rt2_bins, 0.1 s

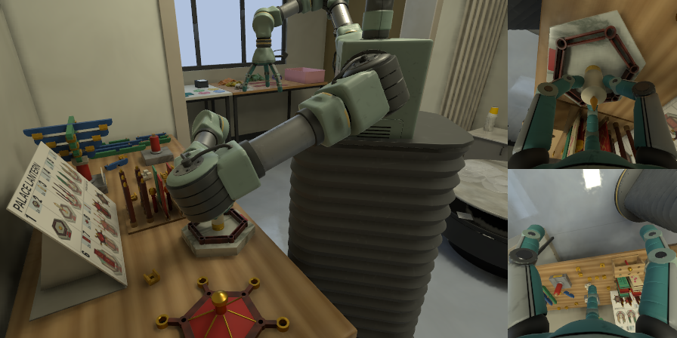R 369 -383 346, 0 0 -100, 0 100 0, 142, tips 0 -82 147, 71 41 147, -71 41 147. L 404 148 89, 0 0 -100, -8 100 0, 33, tips 0 26 147, 19 -11 147, -21 -12 147. Base. Camera 140 809 532, 21 -89 -41, -98 -22 -2

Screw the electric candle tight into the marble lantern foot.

0 128 128 128 128 128 128 0 128 128 128 128 128 128 128 128 128 128 128 128 126 128 117 229 128 120 122 118 134 118 138 134 118 128 128 128
